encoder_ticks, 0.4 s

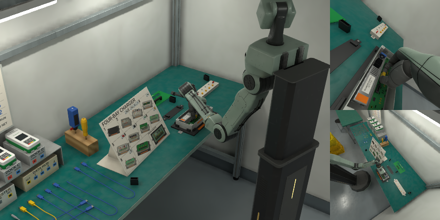R joints 3 21 88 -36 -94 62, 642 -147 41, -3 -2 -100, 29 -96 1, 3, tips 19 40 148, 21 71 150, 8 54 76, -14 52 68. Torso joints 652. Base. Camera -993 1283 1428, 68 -50 -53, -59 -81 0
2086,2282,3045,1643,980,2753,3,19,40,148,21,71,150,8,54,76,-14,52,68,652,0,0,2048

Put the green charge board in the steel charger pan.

2087,2284,3044,1643,980,2752,3,19,39,148,21,72,150,8,53,76,-13,51,68,652,0,0,2048
